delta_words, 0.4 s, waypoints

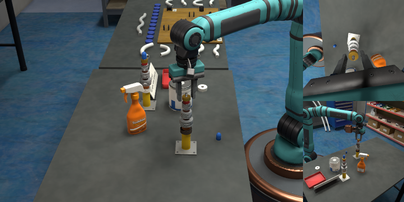R 91 736 1213, 0 100 0, -95 0 -30, 40. Camera 967, -2 53 85, 100 4 0

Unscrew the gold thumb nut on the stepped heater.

R right 0 cw 52
